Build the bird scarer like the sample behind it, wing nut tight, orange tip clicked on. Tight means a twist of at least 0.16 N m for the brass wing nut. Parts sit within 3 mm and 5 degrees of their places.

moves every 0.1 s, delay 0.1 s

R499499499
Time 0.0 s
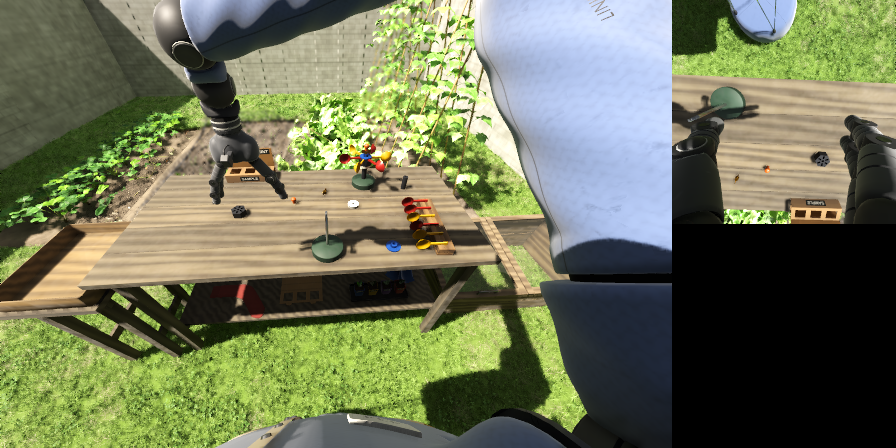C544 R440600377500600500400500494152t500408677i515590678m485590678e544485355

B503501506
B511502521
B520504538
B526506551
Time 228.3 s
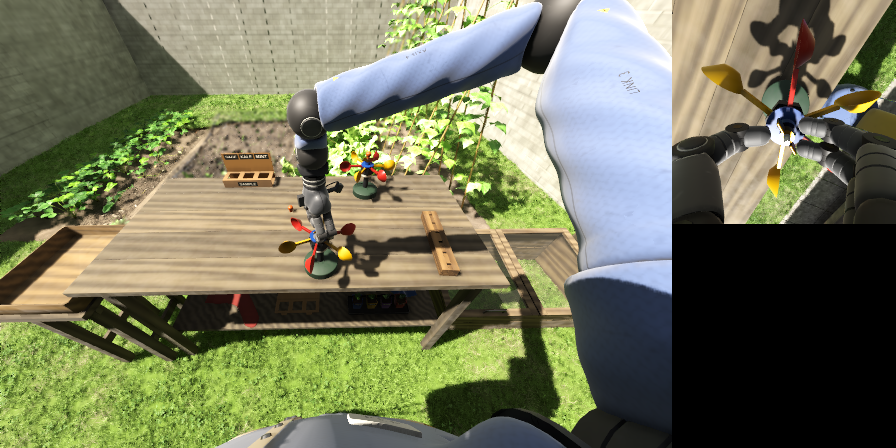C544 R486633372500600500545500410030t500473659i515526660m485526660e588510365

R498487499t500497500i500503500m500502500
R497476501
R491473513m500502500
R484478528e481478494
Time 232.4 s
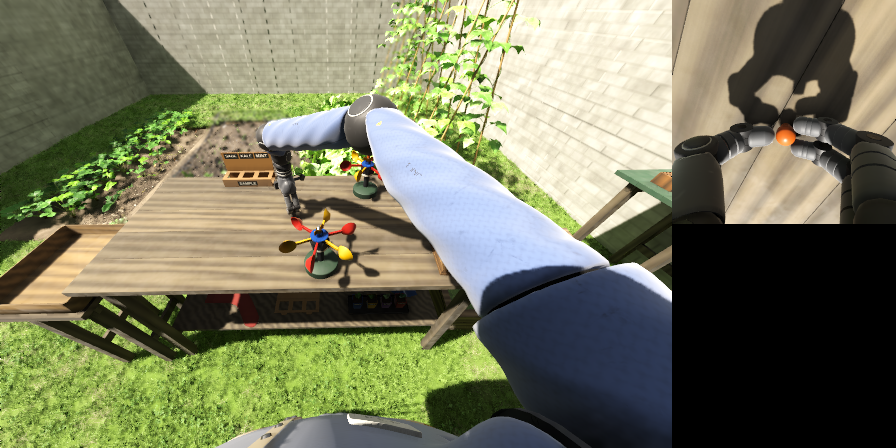C544 R447673447500600500545500411019t500478659i515519660m485519660e520550370

Rt500504500i500495500m500495500
Rt500499500i500495500m500499500
Rt500502498i500498499m500497499
Rt500510494i500493496m500492496
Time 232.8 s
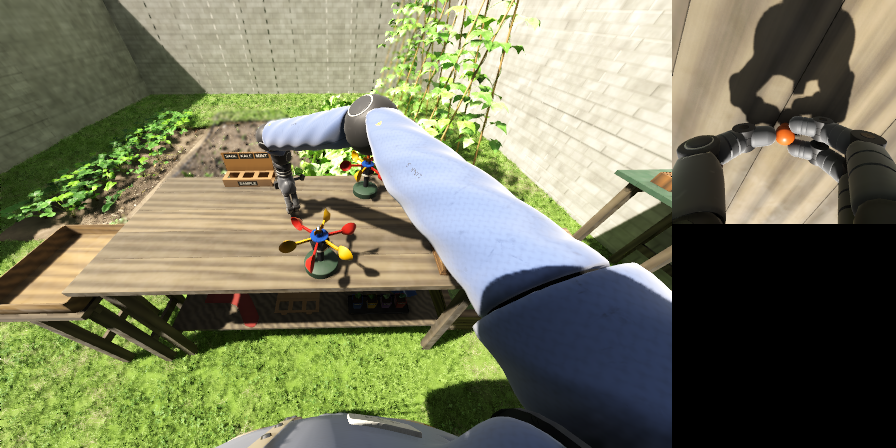C544 R447673447500600500545500411013t500479659i515515660m485516661e520550370

Rt500514492i500491494m500489494
hold
Rt500512494i500490495m500489494
Rm500489495
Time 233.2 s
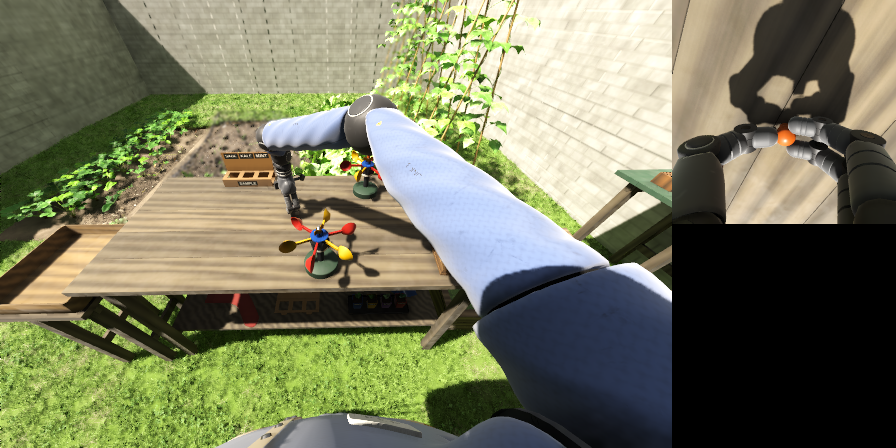C544 R447673447500600500545500411009t500482657i515514659m485514660e520550370

hold
hold
R500491498
R501484496
R504477490
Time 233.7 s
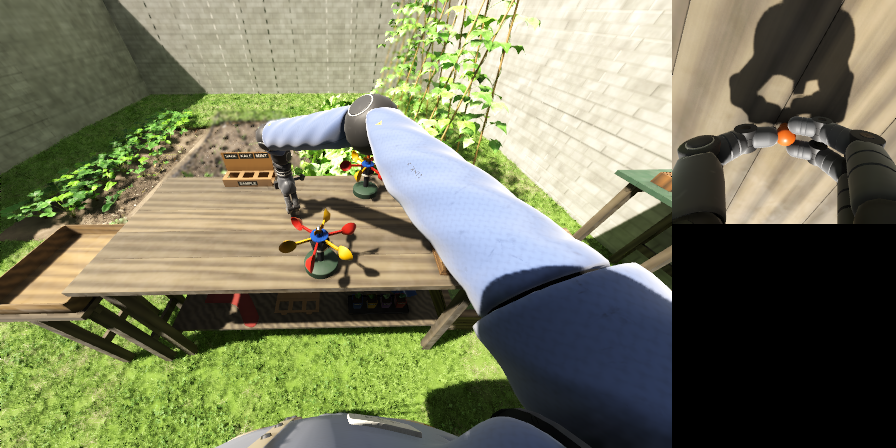C544 R447672447500600500545500411009t500482658i515514659m485514660e520550370

R507472482
R512464474499500500500t500513494i500489495m500488494
R515457467498500500500
R516454464498500499500t500514493i500488494m500487493
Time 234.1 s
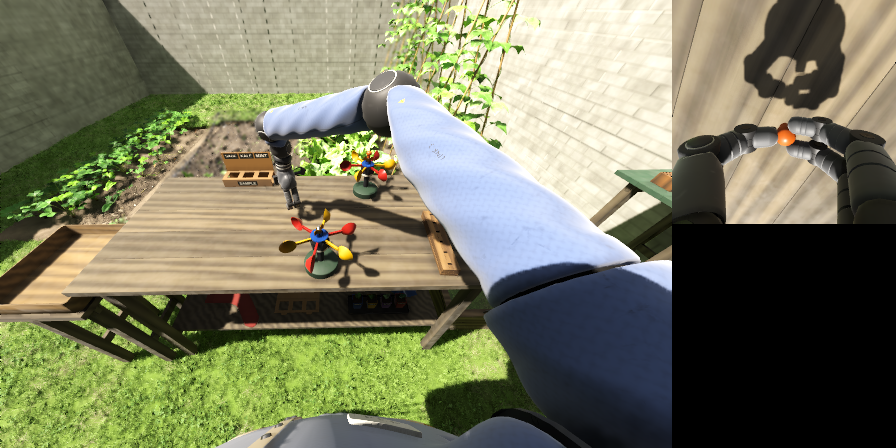C544 R450660440500600500545500410009t500482658i515514659m485514660e531539372

R515454463498500499500t500516491i500486493m500485492
R515455464t500516490i500486492m500484491
R516455463e527465494
R517459459497500499500e524457489
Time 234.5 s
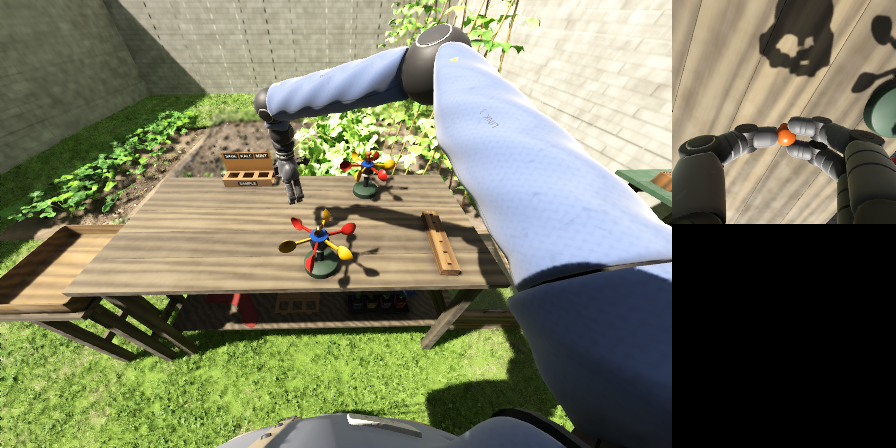C544 R457641425500600500545500410008t500483658i515514660m485514660e548523371

R519465455e526461488
R521474451497500499500e531476491
R523480448e534485493
R524485447497500499500e534488493
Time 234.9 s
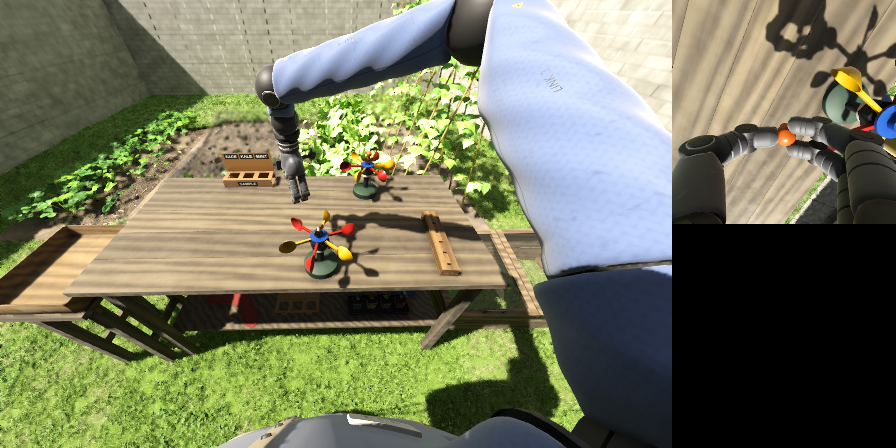C544 R466627407501600498544498410008t500483658i515514660m485514660e562507367

R523487447496500499500e529481489
R523488446e525475486
R522489446497500499500e526481488
R518497455e522495494
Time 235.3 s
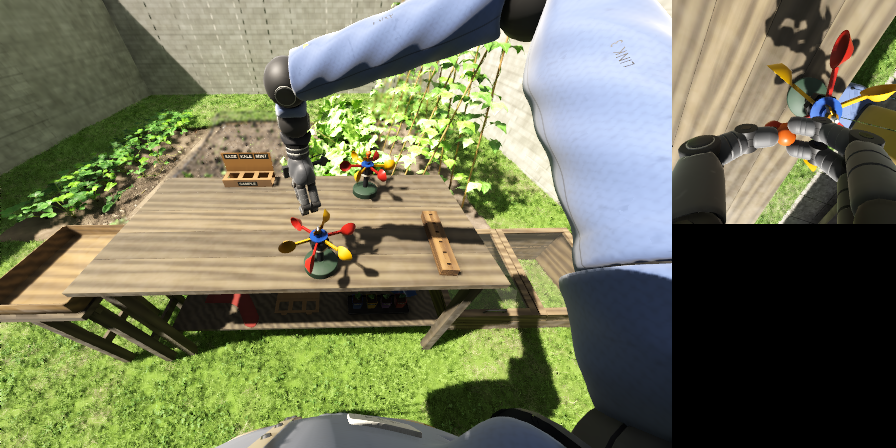C544 R477621384502600496544496410008t500483658i515514660m485514660e575498361

R514504467497500499500e516503498
R507505482
R501501494
Rt500514492m500485491
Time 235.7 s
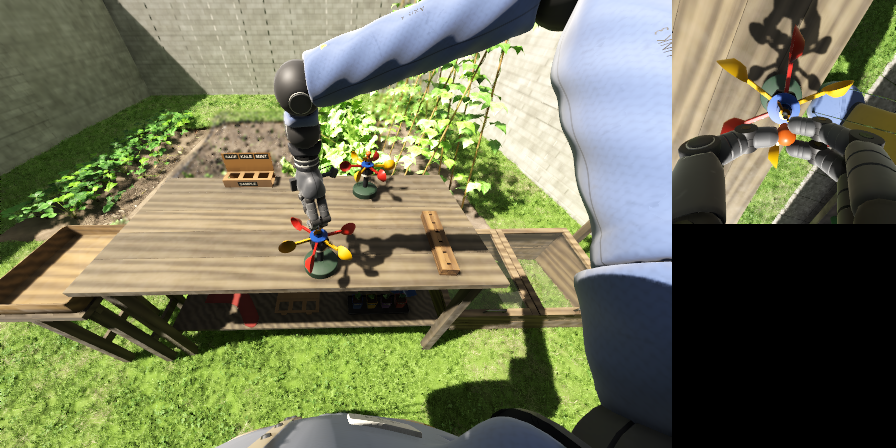C544 R483621371502600494544494411008t500483658i515514660m485514660e582496360

Rt500511495i500489494m500488493
Rt500510495i500490494
hold
R502500500
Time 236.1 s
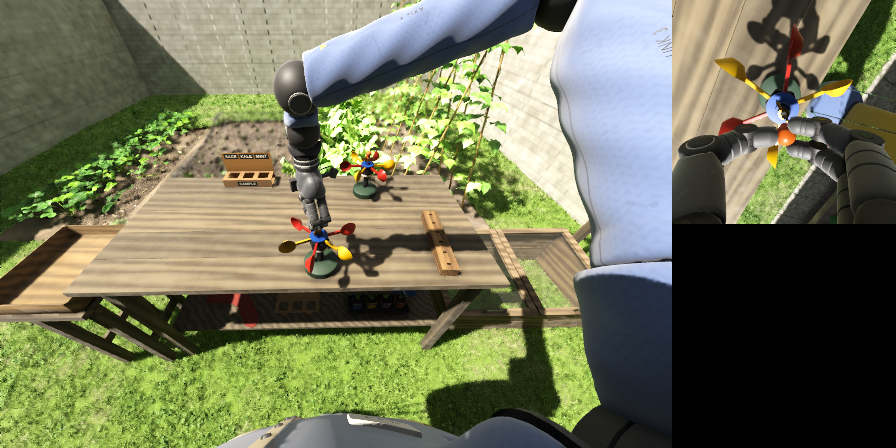C544 R484621370503600493544493411009t500482658i515514660m485514660e582496360

R507502503
R508503503
R504503501
R500503499
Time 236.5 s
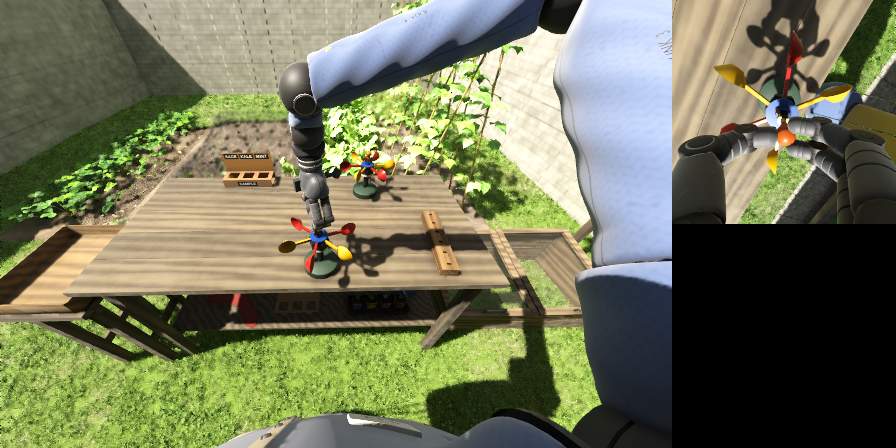C544 R486622371503600493544493411009t500482658i515513659m485514660e585497360

R499505499
R499506499
R499507499t500512494i500489494
R499507499t500514494i500488494m500487493
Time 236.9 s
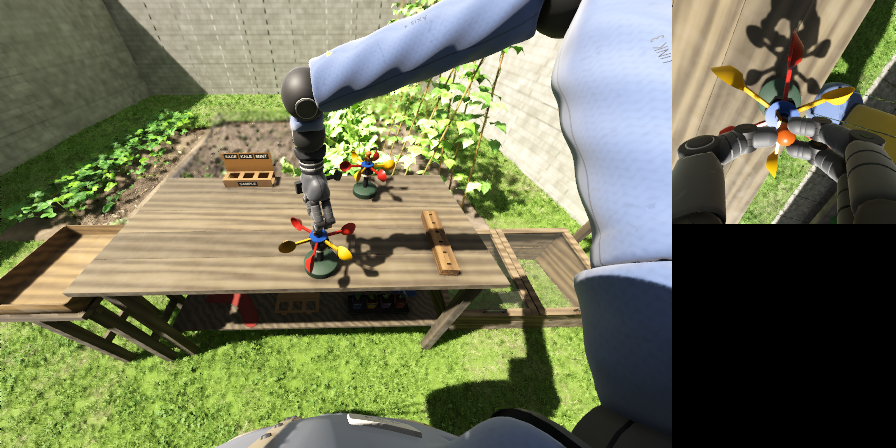C544 R486624372503600493544493411009t500482658i515513659m485514659e585498360

Rt500515493i500487493m500485492
Rt500516492i500486492
hold
hold
R499507498
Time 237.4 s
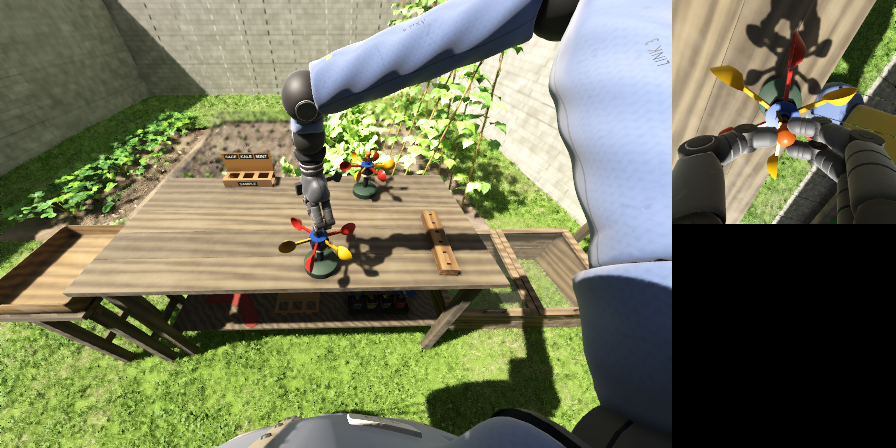C544 R486625372503600493544493411008t500483657i515513659m485513659e584499361

R499510498
R500512499t500517491i500487494m500486493
R500513499
hold
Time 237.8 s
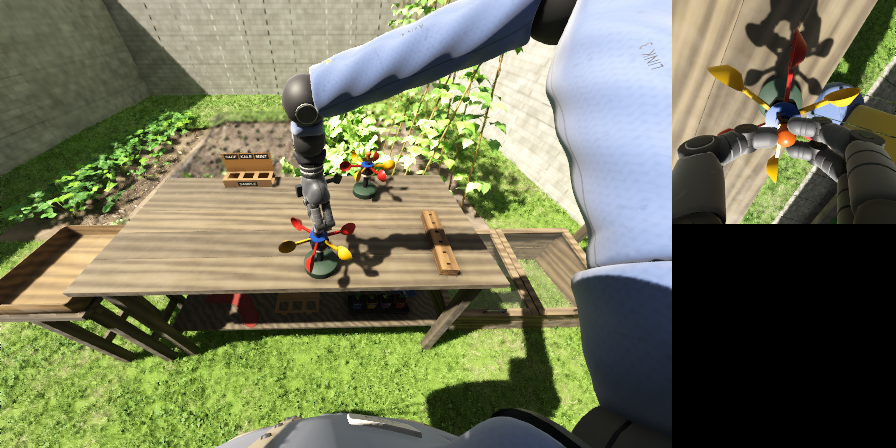C544 R486627372502600493544493411008t500483656i515513658m485514658e584500362

R499511498500500500500
hold
R500510498
hold
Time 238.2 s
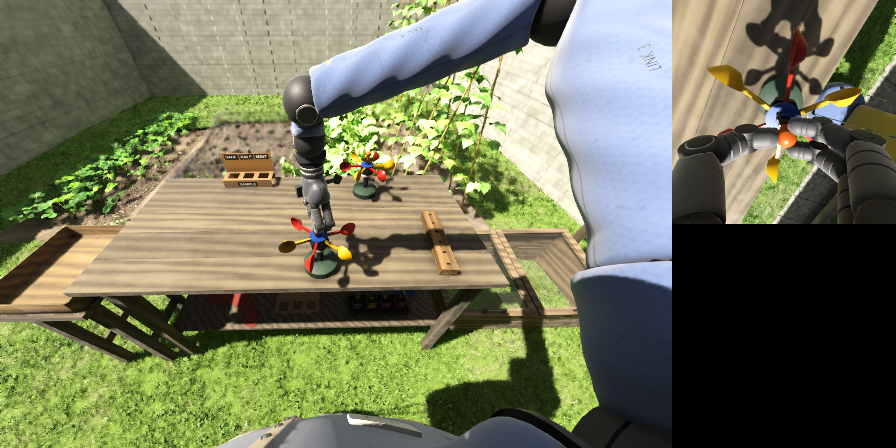C544 R486627373502600493544493411008t500483655i515513657m485514658e584501362

R499507499
R499503499500500499500
R499500499
R499497499e500496499
R499497498
